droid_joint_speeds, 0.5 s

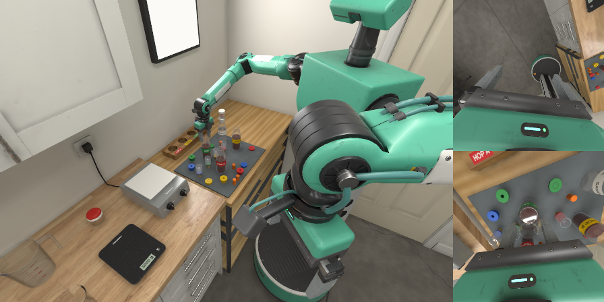R joints 55 73 -80 101 -105 68 -92, 494 -468 163, 0 1 -100, -84 -54 -1, 52. L joints -24 127 29 95 123 -87 21, 542 450 589, 0 0 -100, 0 -100 0, 110. Torso joints 886. Base. Camera 689 583 932, -23 -74 -64, -95 30 -1

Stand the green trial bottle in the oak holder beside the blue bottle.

[0.04, 0.03, 0.03, 0.03, 0.03, 0.07, -0.01, 0.74, 0.00, 0.00, 0.00, 0.00, 0.00, 0.00, 0.00, 0.00, 0.000, 0.000, 0.000, 0.000]
